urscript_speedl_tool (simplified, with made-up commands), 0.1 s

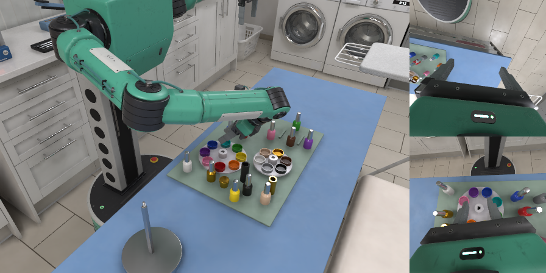R 71 619 807, -61 75 26, 39 0 92, 44. L 182 411 1346, 1 100 0, 52 0 85, 110. Base. Camera 721, 0 61 79, 100 -1 0

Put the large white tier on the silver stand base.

right: speedl(in_tool([-0.048, -0.008, 0.049, 0.00, 0.00, 0.00]), a=5)
right: rq_move(153)
left: speedl(in_tool([0.000, 0.000, 0.000, 0.00, 0.00, 0.00]), a=5)
left: rq_move(0)
set_base([0.000, 0.000, 0.00])
